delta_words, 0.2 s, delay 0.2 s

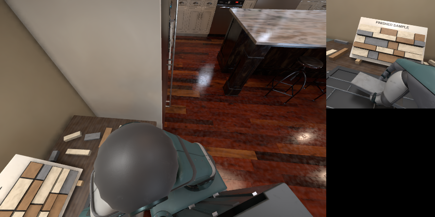R -282 666 -93, -13 85 -51, -97 -1 24, 23, tips 14 20 124, 15 72 125, 6 45 62. Base. Camera 1573, 0 80 60, 100 0 0

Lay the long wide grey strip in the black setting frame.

R right 22 down 28 near 68 tipnear 1 ccw 8 close 15t502518496i502482496m500500500 B500500500
